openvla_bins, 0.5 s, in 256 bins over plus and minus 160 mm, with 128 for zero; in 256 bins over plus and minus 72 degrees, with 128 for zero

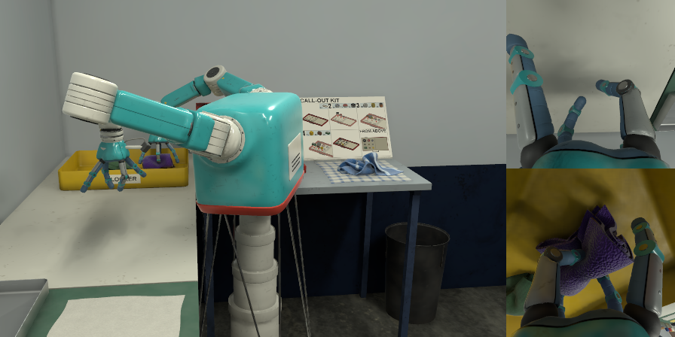R -387 -29 2125, 2 100 7, 11 6 -99, 15, tips 0 -19 120, 75 0 122, 0 10 119, -76 0 122. L -374 47 1403, 0 96 26, 76 17 -63, 25, tips 0 19 123, 95 0 110, 0 -19 123, -96 0 108. Base. Camera 573, 0 -97 -26

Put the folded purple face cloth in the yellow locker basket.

129 138 130 146 128 130 1 128 128 128 128 128 128 128 128 128 128 128 128 128 128 128 128 128 128 50 128 128 128 128 128 128 128 128 128 128 128 128 128 128 128
